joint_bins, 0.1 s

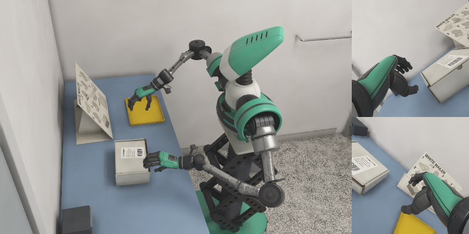R joints 63 82 -65 133 41 -54 58, 475 -239 1029, 26 3 -96, 96 12 26, 72, tips 14 4 124, 24 90 125, 7 90 125, -10 40 66, -21 39 60. L joints 3 58 -30 133 153 34 -104, 478 145 989, 68 -22 -70, -66 21 -72, 52, tips 15 -14 124, 21 -80 125, 4 -80 125, -12 -81 121, -28 -83 109. Torso joints 303. Base. Camera 659 1248 2150, -20 -76 -62, -97 23 3

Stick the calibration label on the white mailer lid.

done
